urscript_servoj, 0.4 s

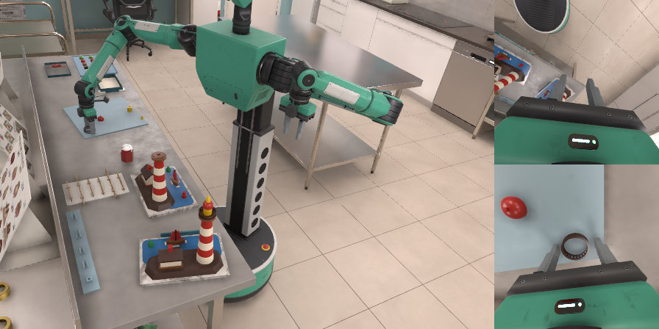R joints 49 84 -86 94 -98 54 -153, 416 -599 23, 0 0 -100, 26 97 1, 70. L joints 106 100 -78 134 -71 111 -143, 306 449 411, 0 -2 -100, 1 100 -2, 40. Torso joints 810. Base. Camera 1384 1017 1085, -68 -47 -56, -62 78 10
servoj([0.8588, 1.4657, -1.4951, 1.6438, -1.7054, 0.9405, -2.6635]) # right
rq_move(94) # right
servoj([1.8451, 1.7456, -1.3623, 2.3460, -1.2392, 1.9304, -2.4905]) # left
rq_move(162) # left
set_torso([0.810])
set_base([0.000, 0.000, 0.0000])

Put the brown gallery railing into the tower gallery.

servoj([0.8591, 1.4640, -1.4936, 1.6413, -1.7035, 0.9443, -2.6653]) # right
rq_move(155) # right
set_base([0.000, 0.000, 0.0001])
